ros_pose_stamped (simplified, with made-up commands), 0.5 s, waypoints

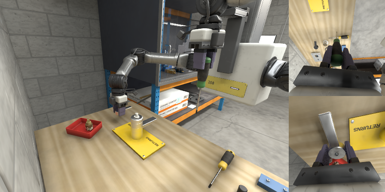R 546 -297 72, 0 0 -100, -13 99 0, 43. L 393 69 366, -1 2 -100, -99 12 1, 28. Base. Camera 804 343 426, -52 -78 -36, -84 55 2
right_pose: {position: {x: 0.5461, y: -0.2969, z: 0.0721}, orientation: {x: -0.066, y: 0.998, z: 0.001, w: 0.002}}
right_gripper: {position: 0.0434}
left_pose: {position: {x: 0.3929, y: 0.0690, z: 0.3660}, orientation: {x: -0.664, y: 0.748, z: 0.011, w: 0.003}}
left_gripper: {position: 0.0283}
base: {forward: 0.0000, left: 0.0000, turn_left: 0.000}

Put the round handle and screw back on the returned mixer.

right_pose: {position: {x: 0.5397, y: -0.1972, z: 0.1521}, orientation: {x: -0.070, y: 0.998, z: 0.001, w: 0.001}}
right_gripper: {position: 0.0334}
left_pose: {position: {x: 0.3932, y: 0.0692, z: 0.3665}, orientation: {x: -0.664, y: 0.748, z: 0.011, w: 0.003}}
left_gripper: {position: 0.0001}
base: {forward: -0.0004, left: -0.0001, turn_left: 0.000}
